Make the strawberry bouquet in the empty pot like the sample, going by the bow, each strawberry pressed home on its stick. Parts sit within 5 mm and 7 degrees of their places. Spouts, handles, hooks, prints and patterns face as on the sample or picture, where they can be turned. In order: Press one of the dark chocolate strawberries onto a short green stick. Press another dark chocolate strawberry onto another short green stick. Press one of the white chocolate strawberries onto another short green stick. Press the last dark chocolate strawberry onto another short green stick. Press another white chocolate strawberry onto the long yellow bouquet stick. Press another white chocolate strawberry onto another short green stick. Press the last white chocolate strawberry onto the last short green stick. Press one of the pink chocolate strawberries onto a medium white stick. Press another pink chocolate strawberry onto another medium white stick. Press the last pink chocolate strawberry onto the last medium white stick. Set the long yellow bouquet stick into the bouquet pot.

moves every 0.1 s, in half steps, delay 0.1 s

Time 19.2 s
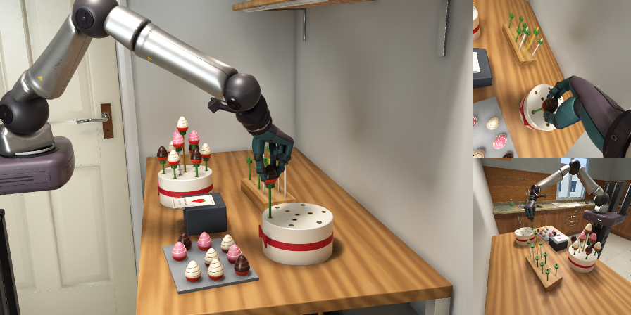C515 R515587527500600500563500578027t515527624i523568626m506569625r490543556l478542551e424493522

R497552501
R497538501t501511497i500494498m500495498
R497526501t500504499i500498499m500498499
R497516501t500499500i500501500m500501500
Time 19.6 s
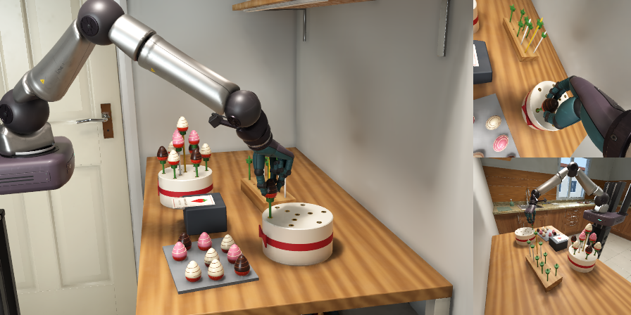C515 R515595527500600500563500578027t515526624i524568625m506569625r490543556l478542551e427497520

Rt500497500i499504500m500503500
Rt500495500i499505500m500505500
Rt500492500i500509500m500508500r500498504l500500503
Ri500506500m500505500l500499503
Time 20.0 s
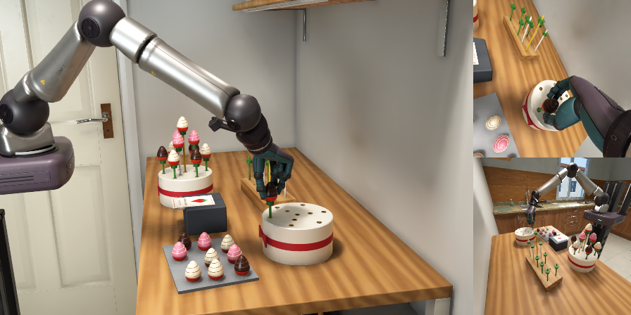C515 R515597527500600500563500578036t515522624i523572625m506573625r490543556l478542551e427498520

Rr500498507l501498506
Rl500499504
R498494499r500500504l500500503
R497472498r500500502l500500502
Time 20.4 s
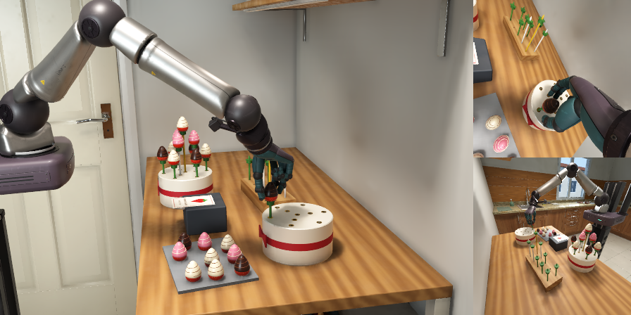C515 R515597527500600500563500578046t515517624i523577625m506577625r490540563l478540557e427498520

R493446493r500500502
R480422472r500500502
R465416448l500500501
R447450420
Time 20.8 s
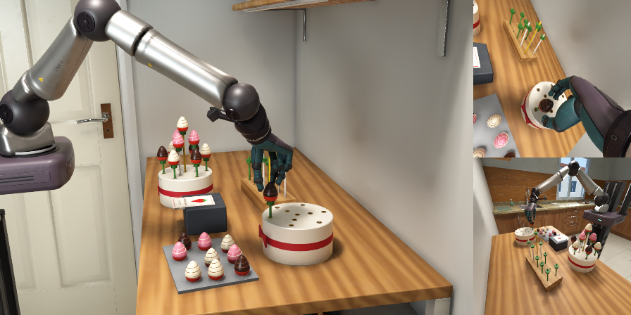C515 R514591526500600500563500578046t515517624i523577625m506577625r490540565l478540558e425495520

R437496403
R433546398l501499501
R438582405
R447608420
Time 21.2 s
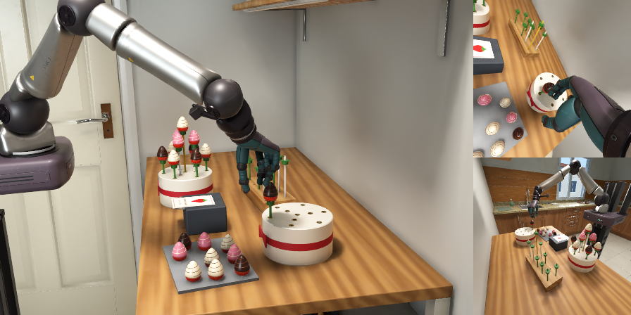C515 R506587513500600500563500578046t515517624i523577625m506577625r490541566l478539559e419492515

R456622435
R466626456
R478618471
R485596486500500500500
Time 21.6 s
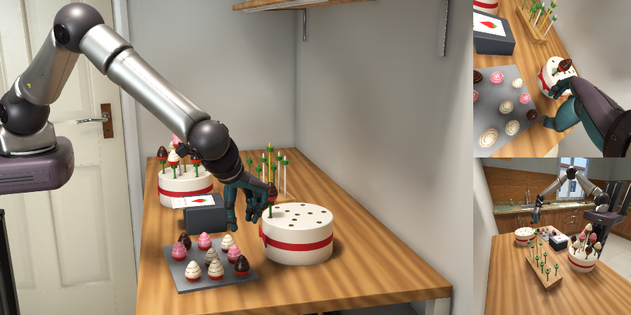C515 R498607501500600500563500578046t515516624i523577625m506577625r490541566l479539560e419500506

R492572495
R494544498
R497522501
hold
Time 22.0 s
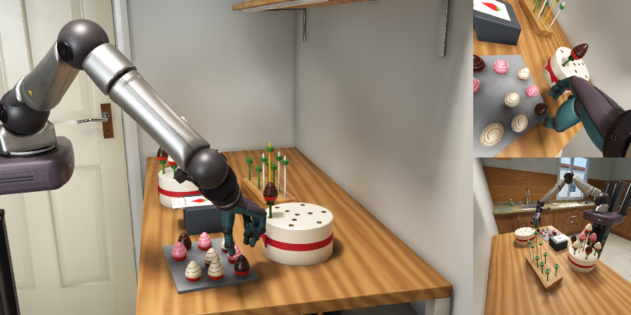C515 R497618500500600500563500578046t515516624i523577625m506577625r490541566l479539560e422508501

hold
hold
R498526499e512518500
R498550499
R498562499
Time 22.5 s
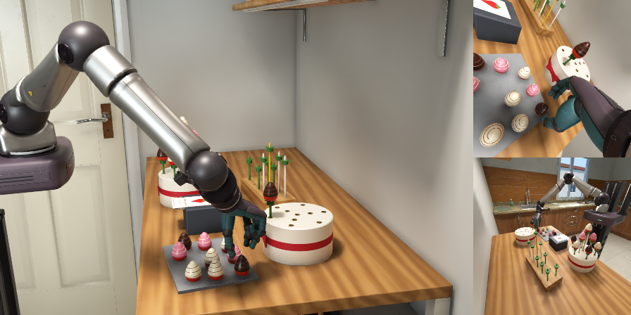C515 R497619499500600500563500578046t515516624i523577625m506577625r490541566l479539560e422509501

R497554501t500505500i500494500m500495500
R497536501t500511500i500488500m500489500
Rt500511500i500488500m500489500
Rt500509500i500495500m500495500
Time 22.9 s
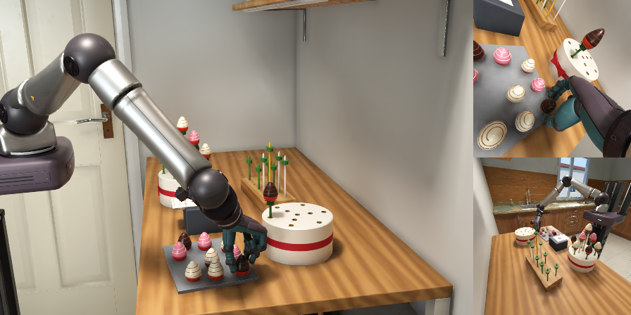C515 R497628499500600500563500578036t515521624i523572625m506572625r490541566l479539560e424515499

Rt500499500m500501500
Rt501505499i500497499m500498499r500500499l500500499
Rt501511497i499494498m500494498r500500497l500500497
Rt502516496i499492498m500492498l501500497
Rr500500497
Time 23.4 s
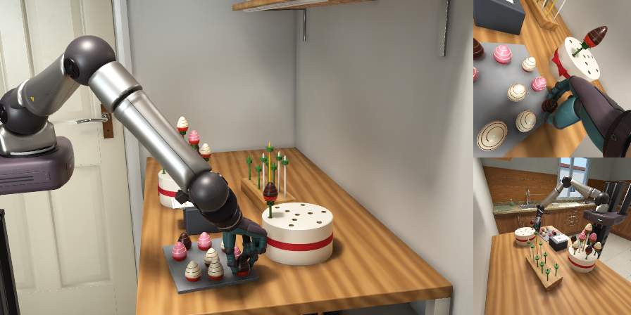C515 R497629499500600500563500578027t515525624i524567625m506568625r490540565l479539559e425516499

Rt501516496i499492498m499492498r500500497l501501497
hold
R496498502i499492498r500500497l500500498
R497484505r500500497l500500498
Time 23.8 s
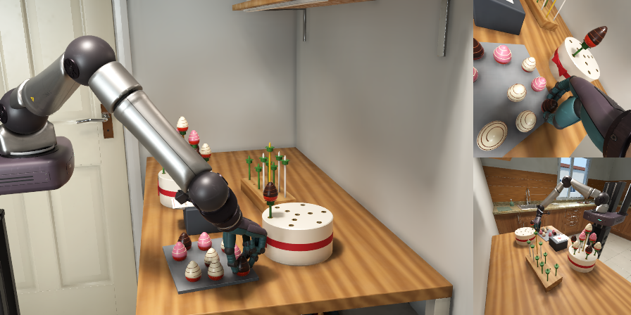C515 R497629499500600500563500578026t515525624i524566625m506567625r490540561l479540555e425516499

R495464508
R490440522
R486424539500502500500r499501498l500501498
R482416564
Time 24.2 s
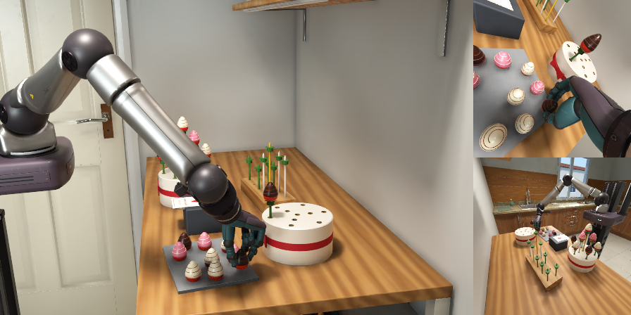C515 R497624501500600500563500578026t515525624i524566625m506567625r491540558l479540553e424513500

R479414587500504500500
R478418610501504498500r500501499l500501499
R481422624501506498500
R487428637503506499500
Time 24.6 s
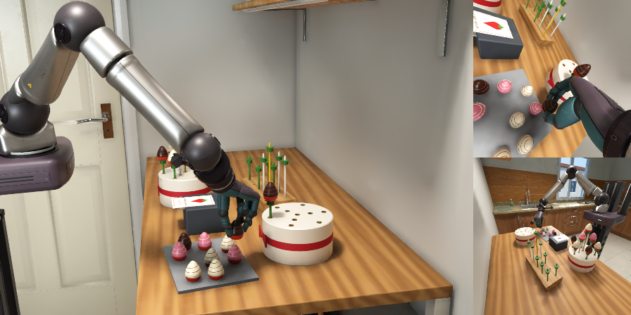C515 R494611514500600500564500577026t515525624i524566625m506567625r490541557l478541551e419499506

R492432643502508501500r500502499
R500436646e490438582
R505440646500508500500
R509444647500508500500
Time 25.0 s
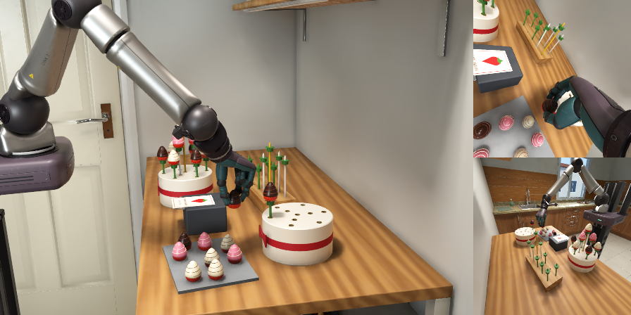C515 R494601536500600501567499574026t515525624i524566625m506567625r490543556l478541551e416488517

R513446647500508500500
R518446648501508498500
R520448649501508498500
R522450648
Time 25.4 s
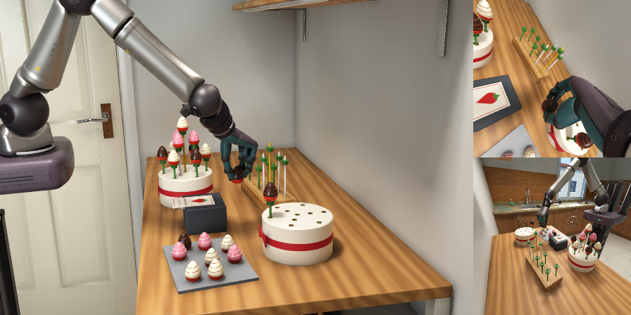C515 R496593558500600501570499571026t515525624i524566625m506567625r490543556l478541551e415481530

R524454650500506500500
R529458648500508500500
R534462649500508500500
R541470649501510498500
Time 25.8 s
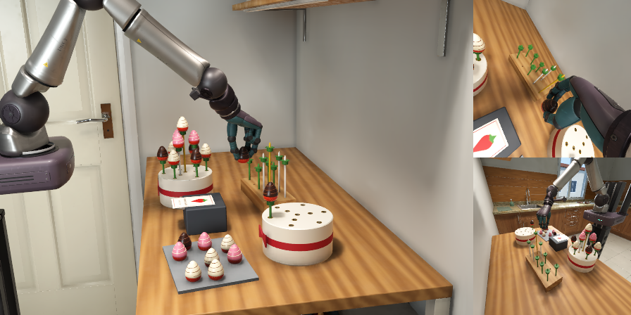C515 R500587578500600501572499569026t515525624i524566625m506567625r490543556l478541551e416478544

R548476646501508498500
R553492638501510498500
R558506627498508499500
R559526608498508499500
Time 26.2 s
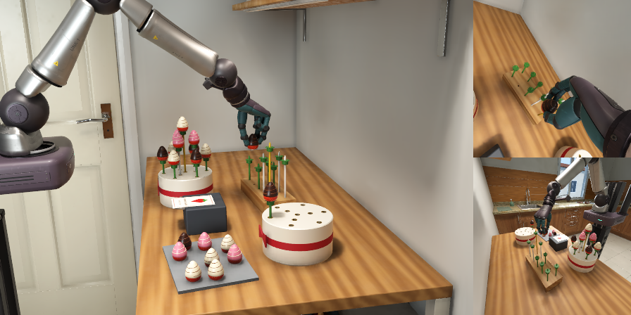C515 R508583601500600501576499565026t515525624i524566625m506567625r490543556l478541551e419480560

R558542593498508499500
R556558575500508500500
R555568562500508500500
R547564545e540572555
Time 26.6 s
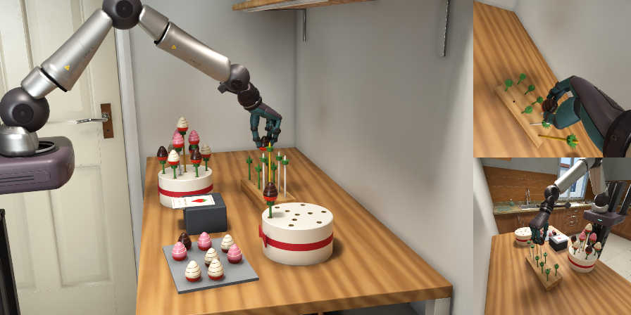C515 R518590618500600500579500562026t515525624i524566625m506567625r490543556l478541551e426490573

R535552530500506500500e532560542
R521532516
hold
hold
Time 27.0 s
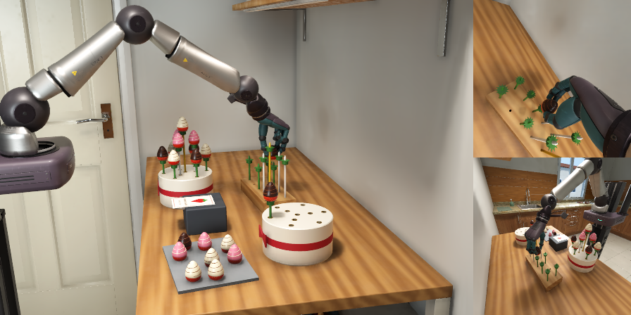C515 R524598623499600500580501559026t515525624i524566625m506567625r490543556l478541551e432499580

R501500498
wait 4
R498498496
R499496494
hold
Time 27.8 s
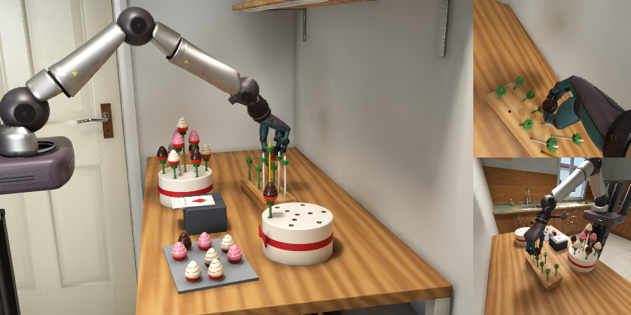C515 R524599623500600500581500559026t515525624i524566625m506567625r490543556l478541551e432500581

R499496494
hold
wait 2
R498504499
R500512500
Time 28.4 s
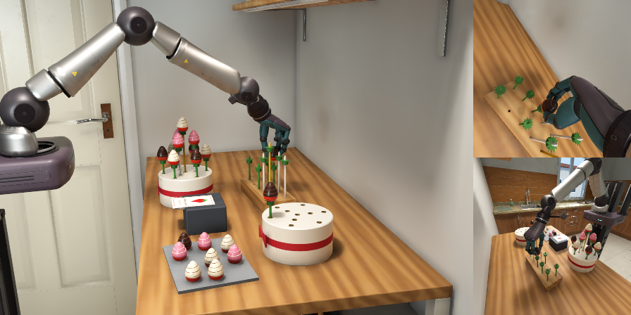C515 R524598623500600500581500559026t515525624i524566625m506567625r490543556l478541551e432500580

R500522500
R500530500t500516496m501492497
R498534499
R498532499
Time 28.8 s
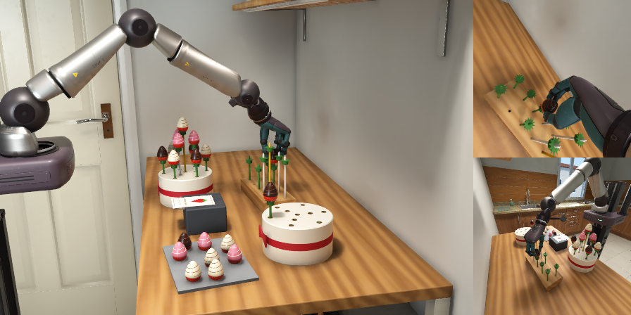C515 R525601623500600500581501559026t515525624i524566625m506567625r490543556l478541551e433502581

hold
R495516497
hold
hold
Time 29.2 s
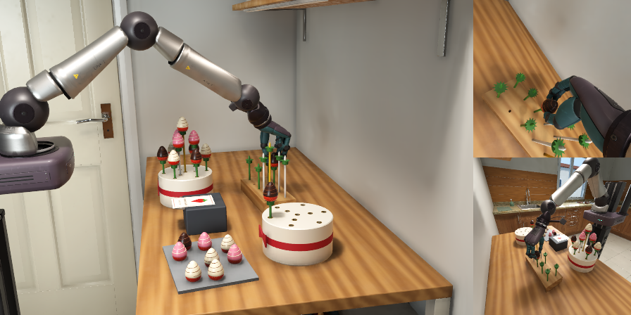C515 R525604623500600500581500559026t514525624i524566625m507567625r490543556l478541551e435503580

hold
R495488497
R495460497t503516496m499492497
R497428498
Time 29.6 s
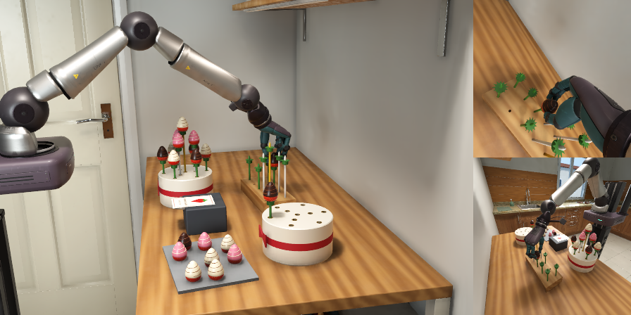C515 R525604623500600500581500559026t513525624i524566625m507567625r490543556l478541551e435503580

R502400497
R519394486501502498500
R541402470502504497500
R563424443502506497500
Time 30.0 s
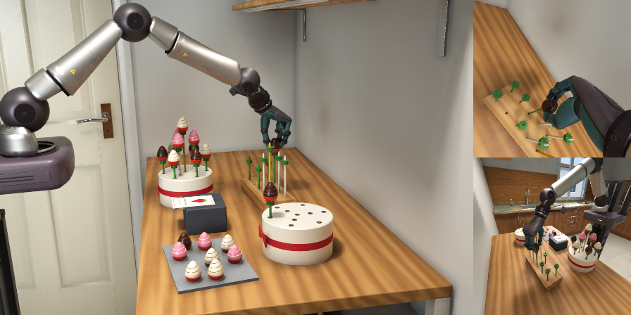C515 R526590623500600500581500559026t515525624i524566625m506567625r490543556l478541551e431498580

R572442416502508497500
R565460390502508497500
R551470368502510497500e521504442
R534474357501510498500
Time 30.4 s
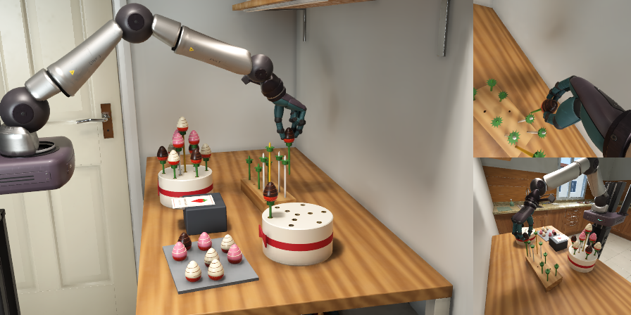C515 R536581610502600501583498556026t515525624i524566625m506567625r490543556l478541551e433498575

R522478349500510500500
R514478347500510500500
R512480347500510500500
R507480347500510500500
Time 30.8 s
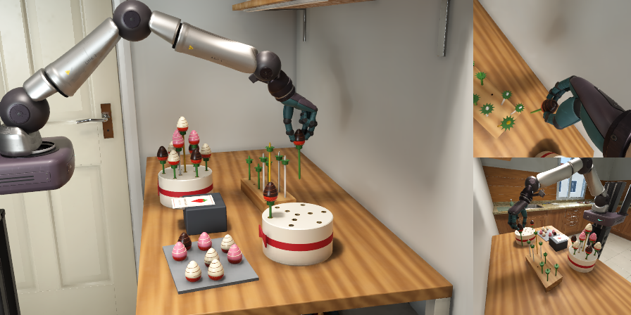C515 R540578588502600501586498551026t515525624i524566625m506567625r490543556l478541551e434497565

R507482347499510502500
R505484346499510502500
R505486346499510502500
R503490346499510502500
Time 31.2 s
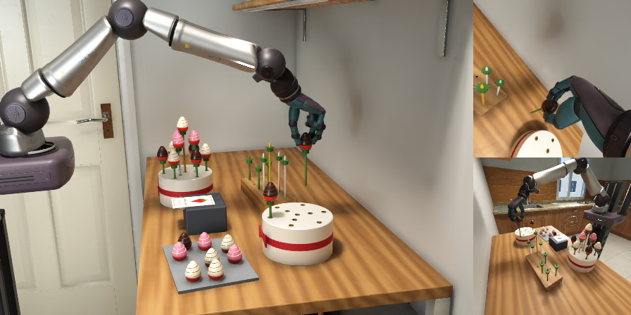C515 R542575564502600501589498546026t515525624i524566625m506567625r490543556l478541551e434495554

R503494346499510502500e509520439
R503500346499510502500e512526438
R503508349499510502500e514534438
R502516358499510502500e516540439
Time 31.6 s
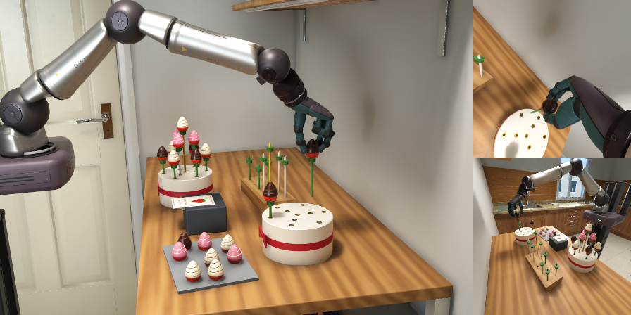C515 R542575540501600500591499541026t515525624i524566625m506567625r490543556l478541551e435498544

R501524374500508500500e516542443
R501524400500508500500
R501520426
R500512457
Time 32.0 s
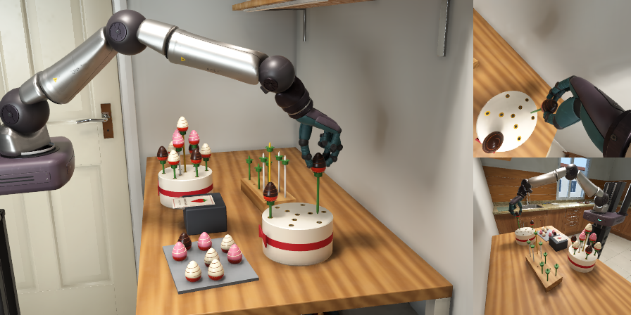C515 R543578521500600500593500537026t515525624i524566625m506567625r490543556l478541551e437503535

hold
R497502493
hold
hold
R497498501
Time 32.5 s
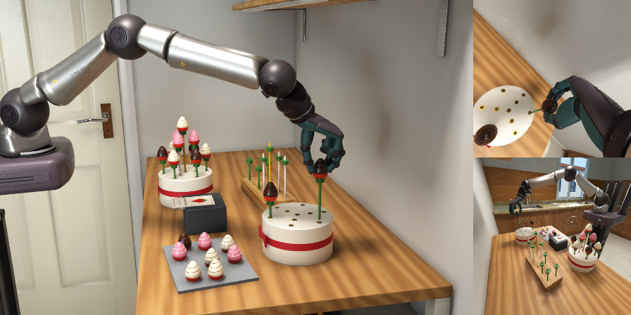C515 R543580517500600500593500536026t515525624i524566625m506567625r490543556l478541551e438506532

hold
hold
R498496503
R497496505
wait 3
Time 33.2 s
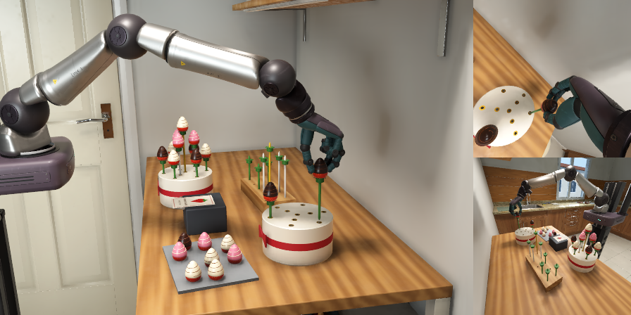C515 R543579518500600500593500536026t515525624i524566625m506567625r490543556l478541551e438505532

hold
R497500501t503517495
R497502501
R497506501
R497510501
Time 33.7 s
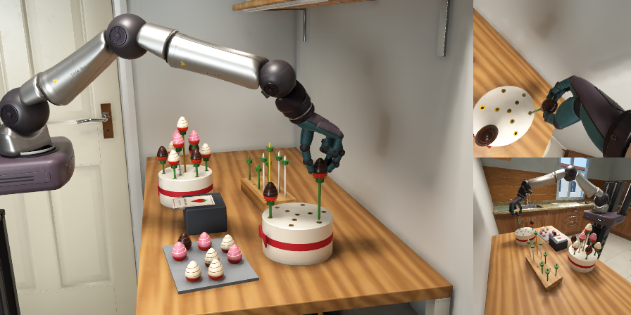C515 R543580518500600500593500536026t516526624i524566625m506567625r490543556l478541551e438505532

R497512501
R497514501
R497514501
hold
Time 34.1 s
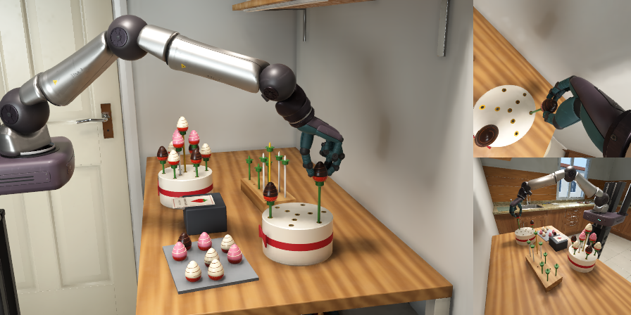C515 R543582518500600500593500536026t516526624i524566625m506567625r490543556l478541551e438506532

Rt500516496
hold
R497500501
hold
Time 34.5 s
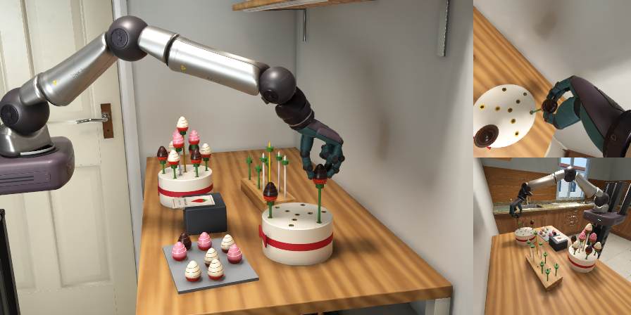C515 R543583518500600500593500536026t515526624i524566625m506567625r490543556l478541551e438506532

hold
R499518502
R497540501
R497558501
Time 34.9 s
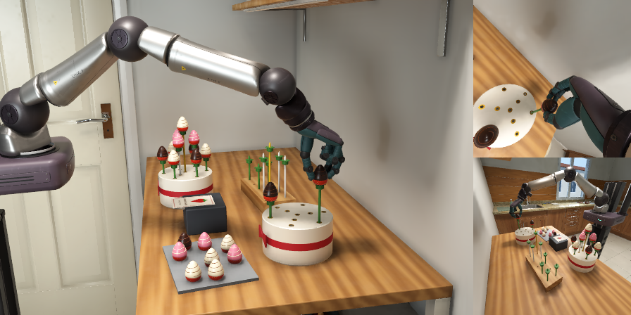C515 R543584518500600500593500536026t515526624i524566625m506567625r490543556l478541551e438507532

R497562501
R497552501
R498538503t501512497i499495499m500494498
R498524503t500504499i500498499m500498499
